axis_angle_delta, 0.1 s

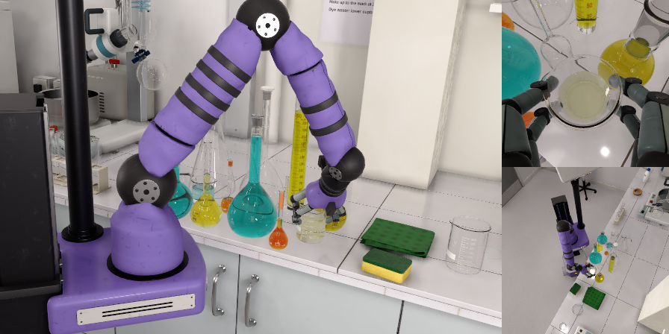R 479 102 68, 9 66 -75, 99 -14 0, 61, tips 19 -40 147, 18 36 147, -18 37 147, -18 -39 146. Camera -88 -985 601, 32 89 -33, 94 -33 5

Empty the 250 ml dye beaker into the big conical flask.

position: 0.0 -0.1 0.0; rotation: 0.61 -0.30 -0.74 0.1; gripper: 4.5; thumb: 0.0 2.4 -0.5; index: 0.0 -3.4 -1.1; middle: 0.0 -3.4 -1.1; ring: 0.0 3.5 -1.0
